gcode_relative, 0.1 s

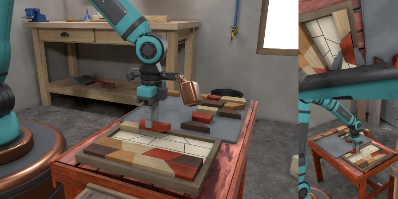R 662 93 616, 0 0 -100, 5 100 0, 34. Camera 939 -603 926, -36 88 -30, 93 38 -1

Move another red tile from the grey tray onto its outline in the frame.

G91 G1 X-1.1 Y0.7 Z-3.3 A0.0 B0.0 C0.0 S24.0
